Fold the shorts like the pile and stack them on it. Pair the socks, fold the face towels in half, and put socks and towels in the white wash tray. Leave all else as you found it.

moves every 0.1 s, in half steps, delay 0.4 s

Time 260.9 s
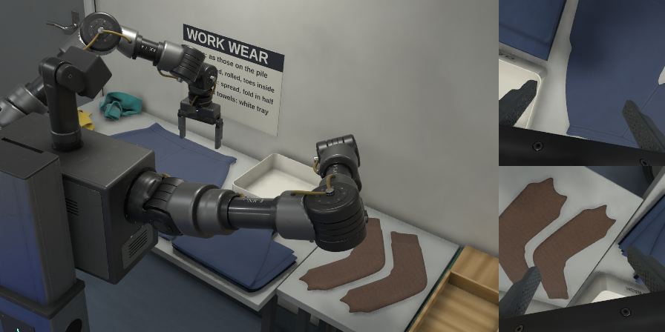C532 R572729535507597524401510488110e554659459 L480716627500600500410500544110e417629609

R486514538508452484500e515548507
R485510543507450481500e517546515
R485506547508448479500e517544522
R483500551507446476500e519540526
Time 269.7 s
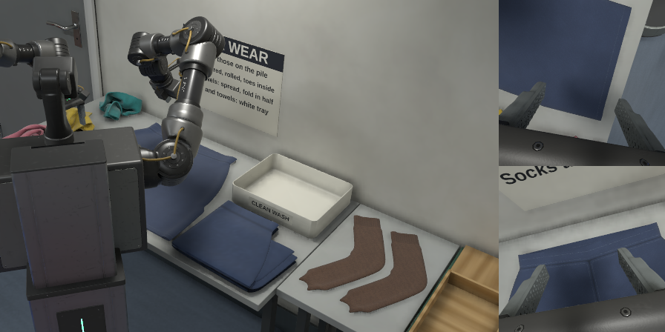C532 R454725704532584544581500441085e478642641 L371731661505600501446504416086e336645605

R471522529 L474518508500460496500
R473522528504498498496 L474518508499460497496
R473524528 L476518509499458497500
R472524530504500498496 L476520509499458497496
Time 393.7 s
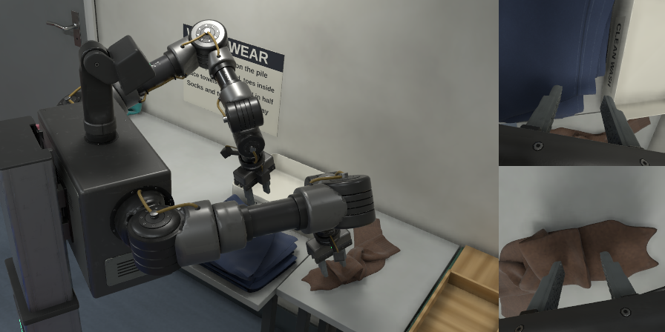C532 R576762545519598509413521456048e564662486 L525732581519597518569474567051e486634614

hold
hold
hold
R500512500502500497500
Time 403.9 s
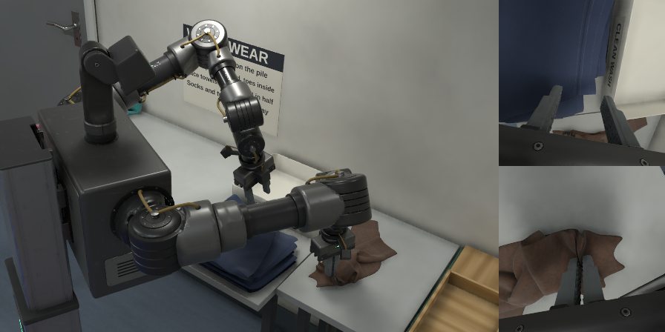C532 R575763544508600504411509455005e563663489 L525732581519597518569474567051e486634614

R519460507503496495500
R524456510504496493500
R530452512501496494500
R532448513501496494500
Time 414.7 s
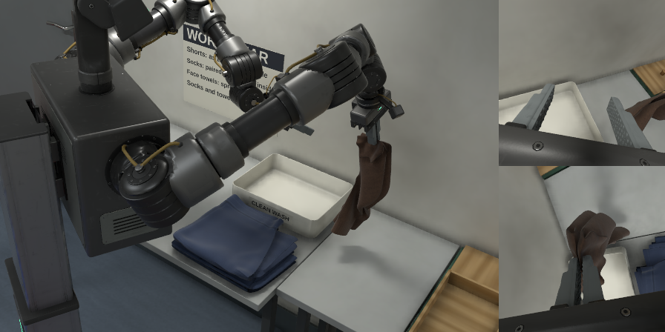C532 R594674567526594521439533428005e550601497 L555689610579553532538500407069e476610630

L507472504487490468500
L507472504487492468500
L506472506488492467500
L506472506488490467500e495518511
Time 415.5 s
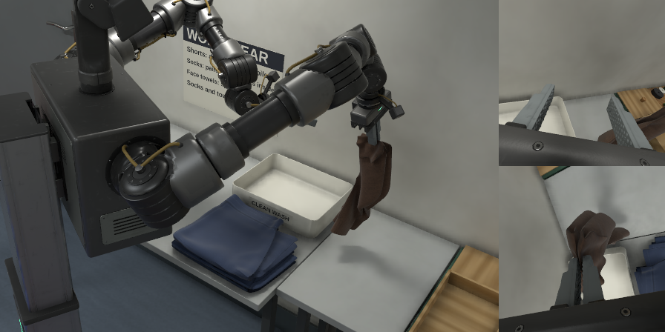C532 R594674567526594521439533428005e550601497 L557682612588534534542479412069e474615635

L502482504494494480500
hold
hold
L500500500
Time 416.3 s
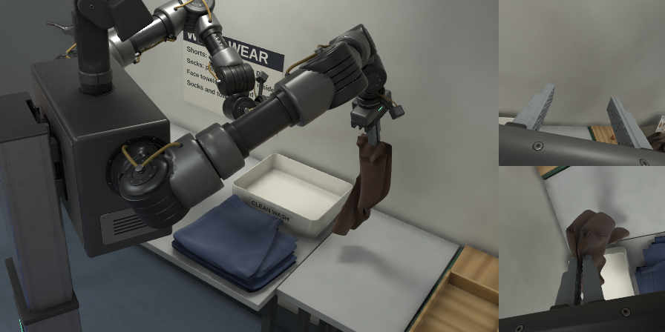C532 R594674567526594521439533428005e550601497 L558675613591512539541458419069e474618635

L502498497
L501500498
hold
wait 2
L498500499466496483500
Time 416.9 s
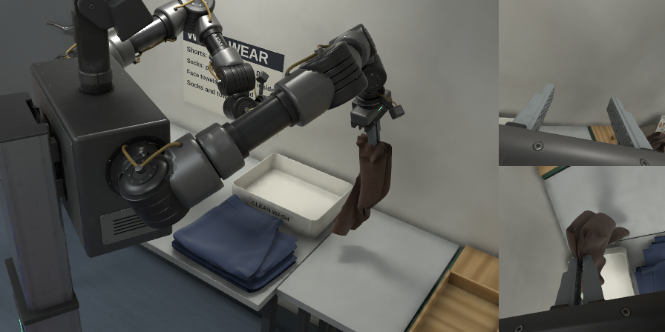C532 R594674567526594521439533428005e550601497 L558675613591513539541458419069e474618635

L498500499432492470500
L500500500411488462500
L499498502408488462500
L500500500408488462500
L498498499411488462500
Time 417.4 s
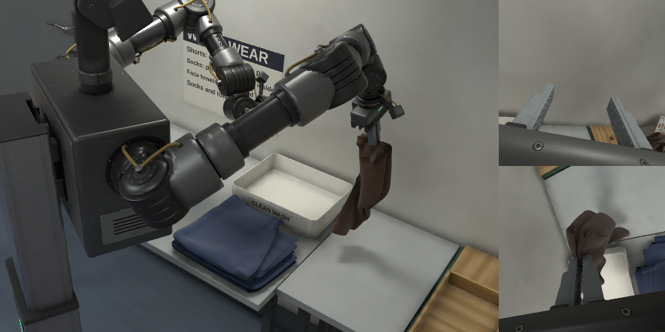C532 R594674567526594521439533428005e550601497 L558675613591512539538439431069e474617636

L499500497411488462500
L498498499411490462500
L501498498411490462500
L501498498413490463500
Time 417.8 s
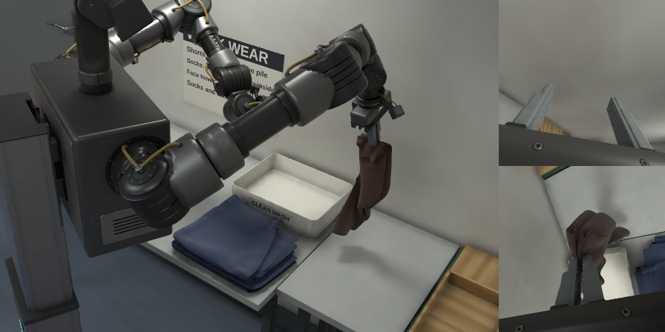C532 R594674568526594521439533428005e550601497 L558675613591512539523405477069e471621640

L500500500410488463500
L500498500413488463500
L500500500411488462500
L500498500419490464500
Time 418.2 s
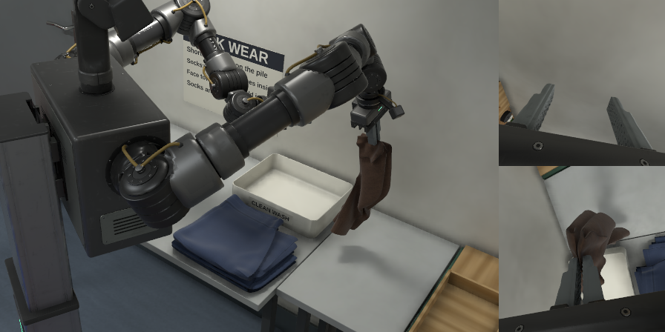C532 R594674567526594521439533428005e550601497 L558675613591512539493411545069e470623641

L501498498446494476500
L501500498477498491500
hold
hold
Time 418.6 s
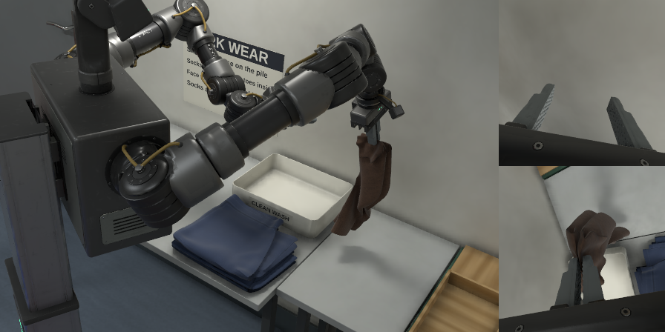C532 R594674568526594521439533428005e550601497 L558675613591512539470456585069e470627642

hold
hold
Le502502497
Le504518498
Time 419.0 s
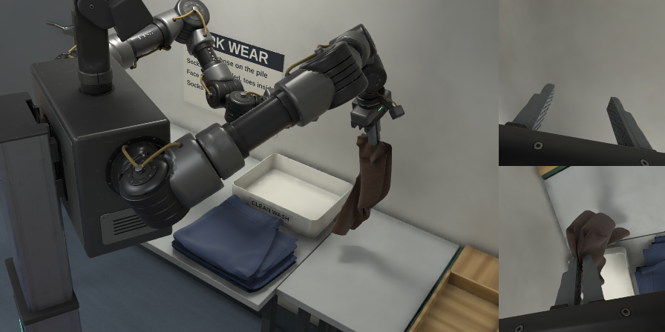C532 R594674567526594521439533428005e550601497 L558675613591513539467466588069e469629643

Le504534500
Le502544501
Le501548503
Le499556502
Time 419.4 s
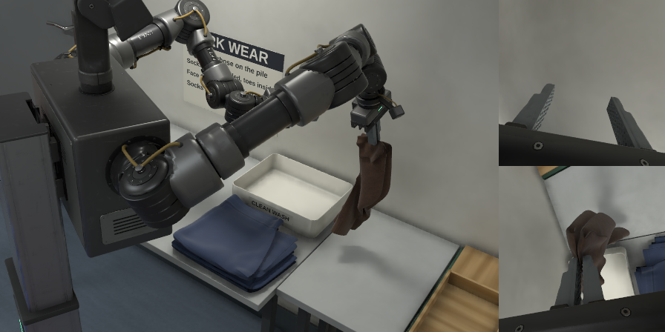C532 R594674567526594521439533428005e550601497 L558675613591512539467466588069e470630643

Le498562503
Le496572502
Le490580501
Le484590499
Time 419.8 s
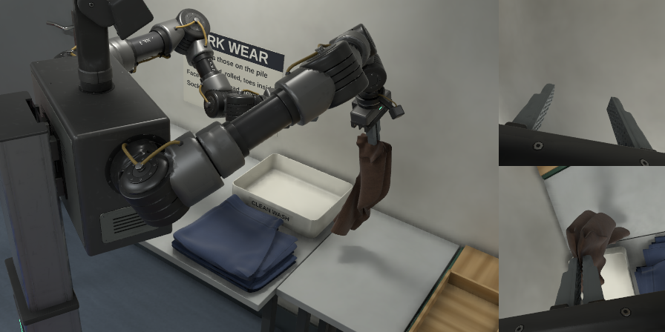C532 R594674568526594521439533428005e550601497 L558675613591513539467466588069e469640644

Le482594496
Le480598490
L501496498e477612484
Le466654472
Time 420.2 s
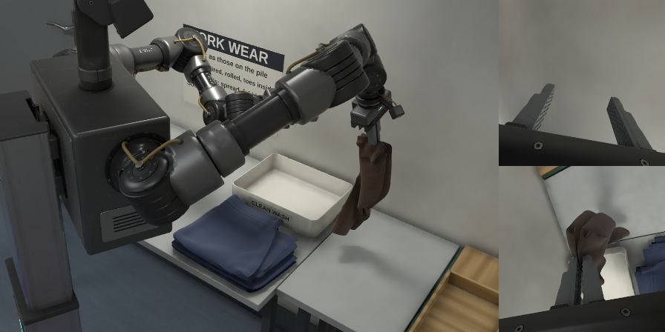C532 R594674567526594521439533428005e550600496 L558675613591513539467466588069e467655644

L497504505500498500500e464652464
Le471622456
Le471624444
Le478596444
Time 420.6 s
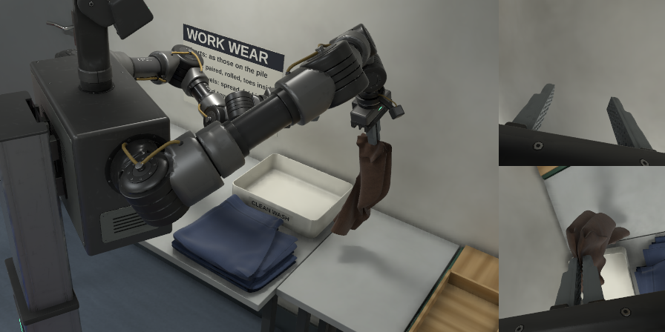C532 R594675567526594521439533428005e550601496 L558676612591514539468466588069e463672643

Le480596434
Le482592426
Le486586416
Le489576411
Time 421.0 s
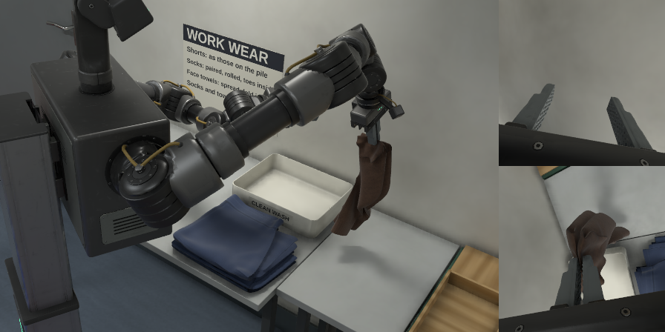C532 R594674567526594521439533428005e550601497 L558675613591513539467466588069e458693633

Le492548436
L500500500
L499500502
hold
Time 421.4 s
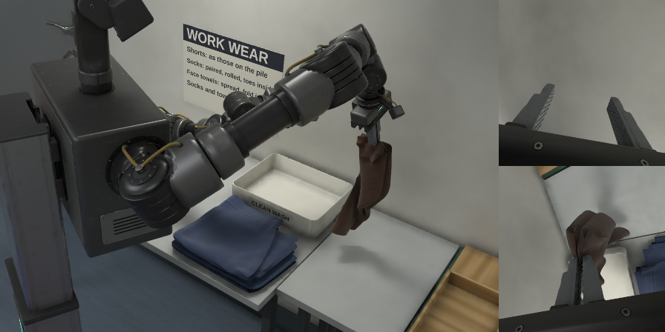C532 R594674568526594521439533428005e550601497 L558675613591513539467466588069e456710617

hold
hold
hold
hold
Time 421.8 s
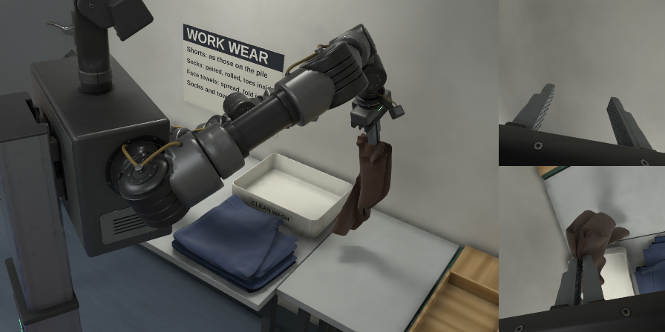C532 R594675568526594521439533428005e550601497 L558675613591512539467466588069e455712614

hold
L500500500464496485500
L500500500429490470500
L499500497406488461500
L499498497406488458500
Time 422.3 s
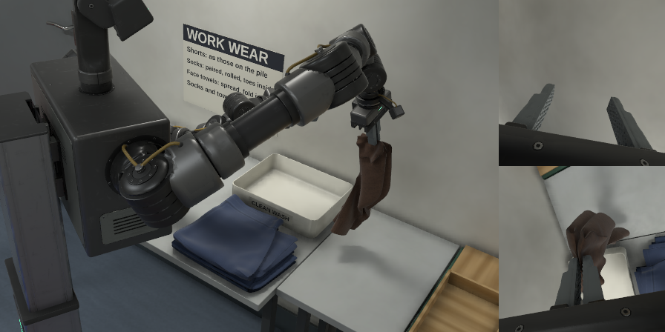C532 R594674567526594521439533428005e550601497 L558675613591512539467466588069e455712614

L500500500406488458500e502528436
L500500500406486461500
L500500500406488461500e508518434
L498500499405488460500
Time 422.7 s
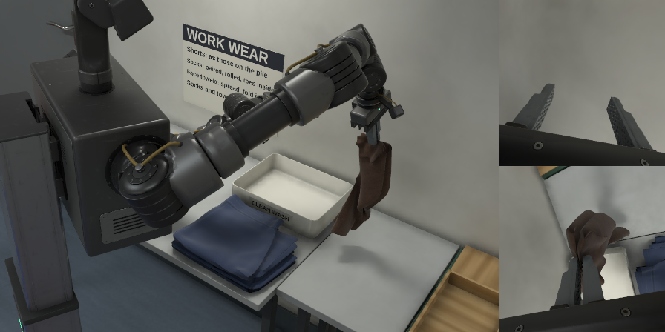C532 R594674567526594521439533428005e550601497 L558675613591513539459515590069e455718603

L497500501408488459500
L498498499408486459500e508508430
L500500500406486461500
L500502500406488461500e506500459
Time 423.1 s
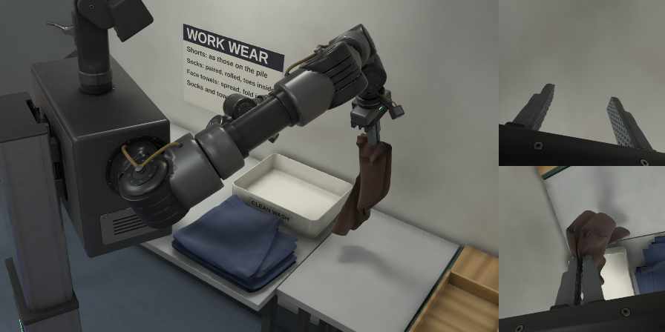C532 R594674567526594521439533428005e550601497 L558675613591513539468581549069e456722590

L500502500406488461500e499500486
L500498500408488459500e498500499
L500498500408486459500e501500498
L500500500406486461500e501500503
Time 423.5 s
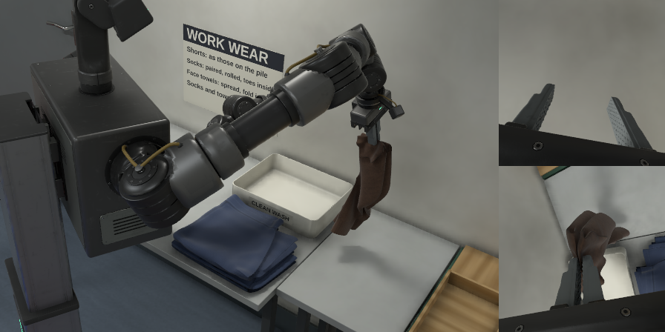C532 R594674567526594521439533428005e550601497 L558675613591513539492599487069e458723577

L500500500406488461500e499500506
L500500500408488459500e499500502
L498500499408488459500e499502497
L498498499413488463500e501500494
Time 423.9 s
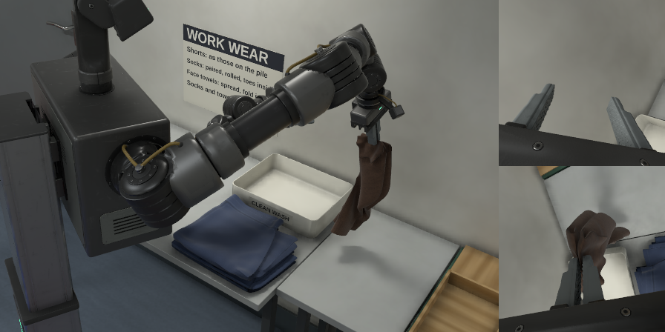C532 R594674568526594521439533428005e550601497 L558675613591512539520571432069e458723577

L500498500442492476500
L500500500474496489500
hold
hold
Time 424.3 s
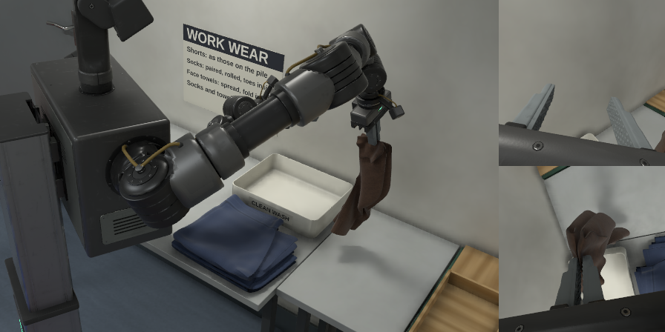C532 R594675567526594521439533428005e550601497 L558675613591512539537518409069e458723577

hold
hold
hold
hold
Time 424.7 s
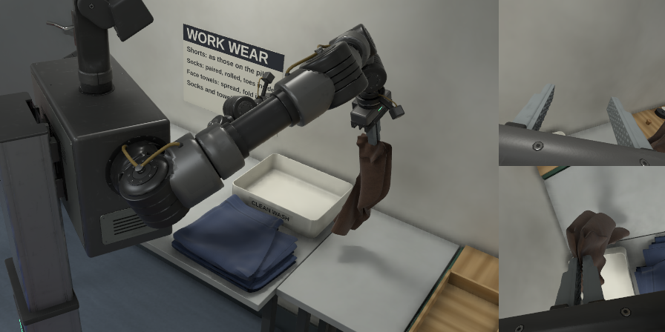C532 R594674568526594521439533428005e550601497 L558675613591512539540498408069e458723576

L499498502
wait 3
R496498510501490498500 L499500497
R490496520501480498500 L499502494
R487496525501474498500 L497502493501502498500
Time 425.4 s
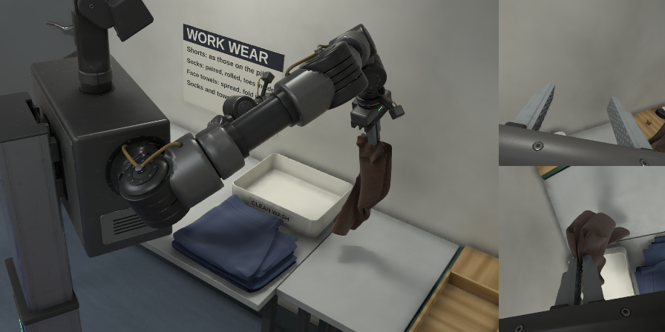C532 R594674567526594521439533428005e550601497 L558675613591512539540498408069e458723576

R488496528503474499500 L495500492
R488496528503474499500 L495500492
R485496528501472498500 L496500491
R484496526501472498500 L496502491503500499500e492504509
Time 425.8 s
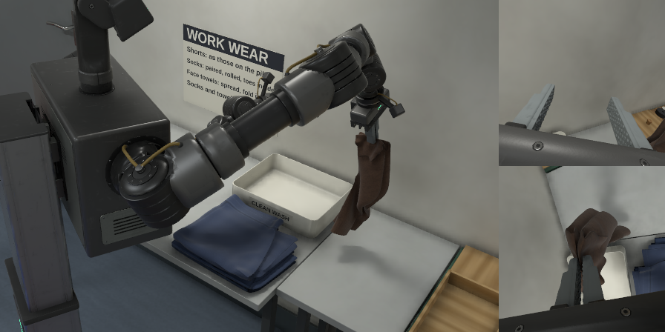C532 R592674570525594524447534423005e549601497 L558675612591512539540498408069e458723575

R486496527501474498500 L496502491e491504518
R483496527502474501500 L496500491501502498500
R482496529502474501500 L496500491
R482496529501474498500 L495502490
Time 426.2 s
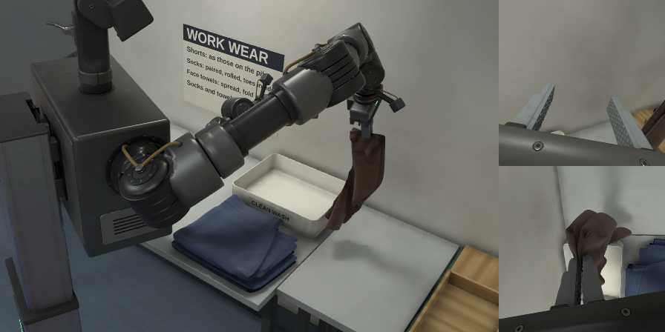C532 R589673576520593530464535414005e548601499 L557676610592511539539499408069e457724575

R483496527501474498500 L496502488503500499500
R482498526501474498500 L496500488
R480498528503474499500 L496500488
R479498530503474499500 L496500488501502498500e494504501
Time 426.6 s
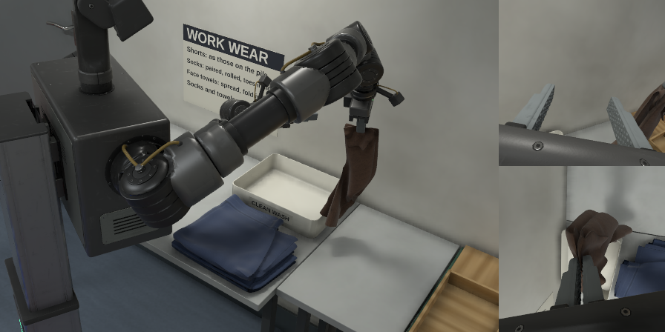C532 R586673582515593533479536409005e547602502 L556676609592510538538499408069e455725576

R480498528500474500500 L496502488e491504511
R479498530500474500500 L495502490e492504509
R477498530501476503500 L493500489e494502499
R476498528501476503500 L494500487501500498500e494502499
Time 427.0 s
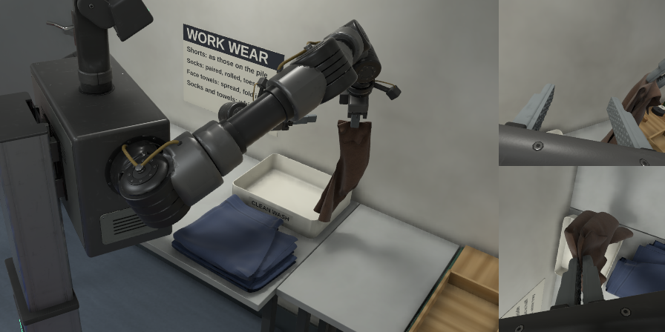C532 R583672587510593536494537407005e546602505 L556676606592509538538500408069e454725574

R476498528500476504500 L495500485e493504503
R475498529500476504500 L495502485501500498500e494504499
R474498531500476504500 L494502487499500497500e495504492
R474498531501476503500 L492500486499500497500e495504492
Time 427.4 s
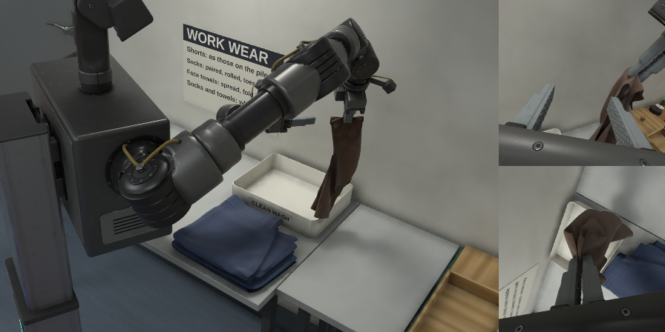C532 R578672593502593537509537407005e543604510 L555676604592508537538500407069e453726575

R472500530501474503500 L492500483501500498500e496502500
R473500528501476503500 L493500481501500498500e495502504
R475498529500476504500 L494502482501500498500e495502504
R483498520 Le498502503
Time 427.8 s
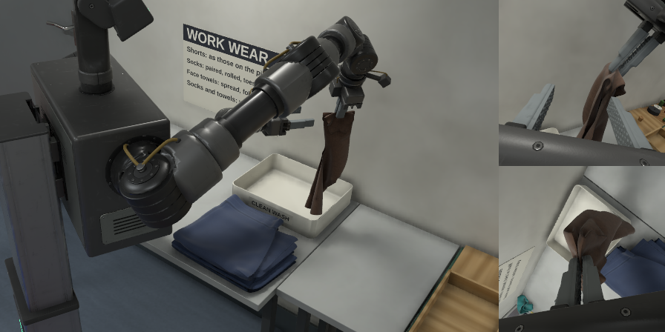C532 R573672598493593537523537410005e538607517 L554677601593506537538499407069e452727575

R492500509 L498500496
hold
hold
hold
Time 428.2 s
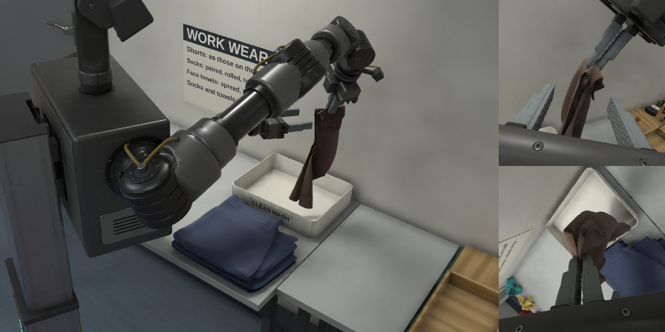C532 R569672604486593535535537414005e534612524 L552677598593505537538500407069e451727575

hold
hold
R499500502
hold
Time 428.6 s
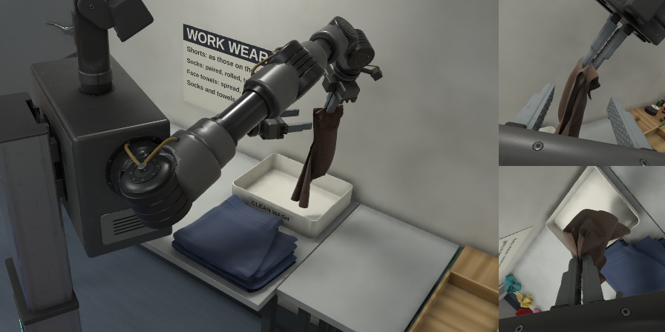C532 R569672604486593535535538414005e534612524 L552677598593505537538500407069e451727575

R498498499500498500500
hold
hold
hold
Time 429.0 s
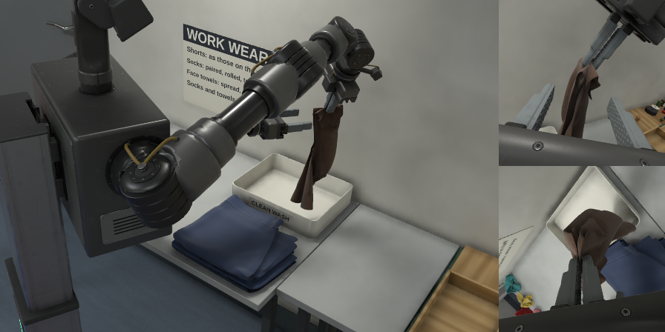C532 R568672604486593535535538414005e534612524 L552677598593505537538500407069e451727575

R500500500
hold
hold
hold
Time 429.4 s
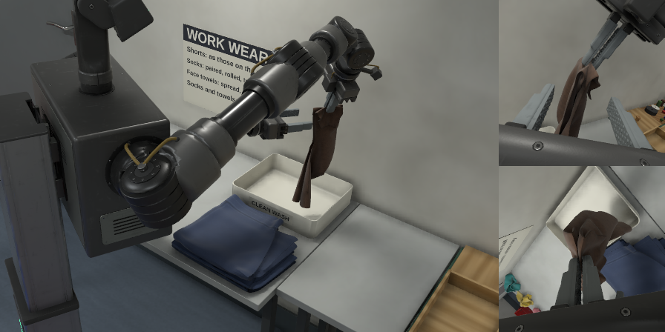C532 R568672604486593535535538414005e533612524 L552677598593505537538500407069e451727575

hold
hold
hold
hold
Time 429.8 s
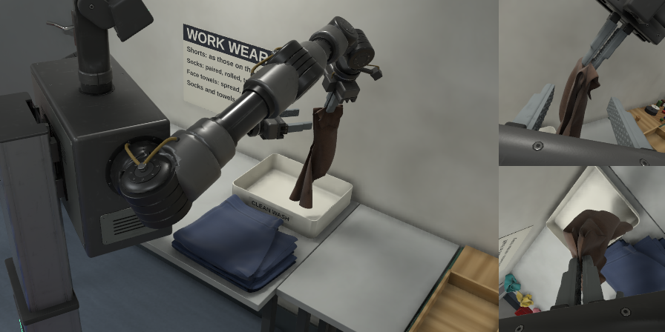C532 R568672604486593535535538414005e533612524 L552677598593505537538500407069e451727575

hold
hold
hold
hold
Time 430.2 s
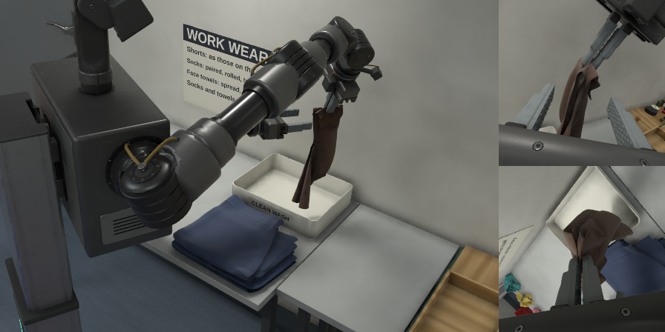C532 R568672604486593535535538414005e533612524 L552677598593505537538500407069e451727575

hold
hold
hold
hold
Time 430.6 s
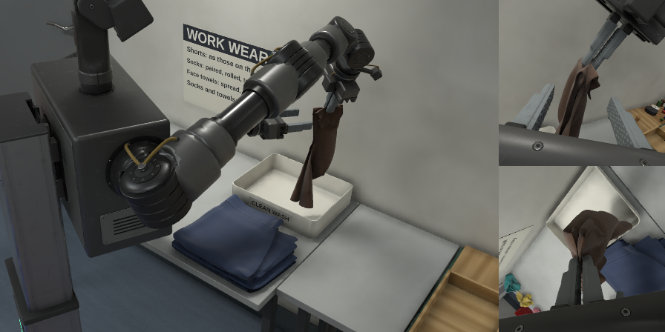C532 R568672604486593535535538414005e533612524 L552677598593505537538500407069e451727575

hold
hold
hold
hold
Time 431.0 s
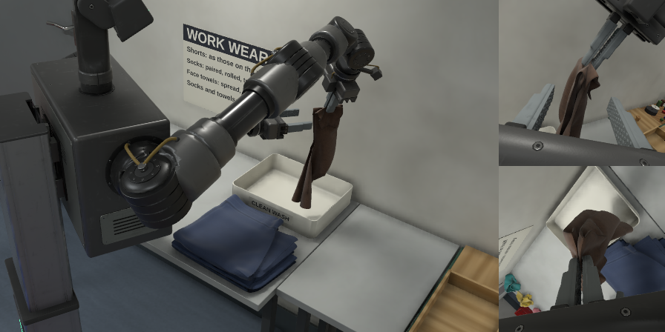C532 R568672604486593535535538414005e533612524 L552677598593505537538500407069e451727575

hold
hold
hold
hold
